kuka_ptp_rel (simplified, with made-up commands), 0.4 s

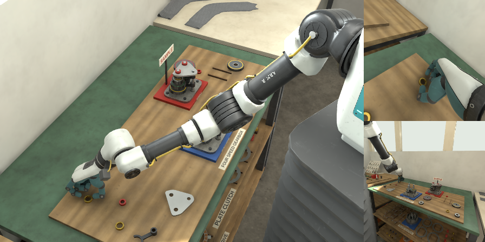R joints 18 27 55 14 -38 39, 503 -513 22, 14 15 -98, 73 -69 0, 19, tips 17 23 106, 17 71 107, 6 43 74, -10 40 66, -22 39 60. Torso joints 440. Camera 735 237 1074, -44 -56 -70, -79 61 1

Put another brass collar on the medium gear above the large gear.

PTP_REL {A1 1.51, A2 -0.81, A3 -4.05, A4 -0.19, A5 2.61, A6 -1.06}
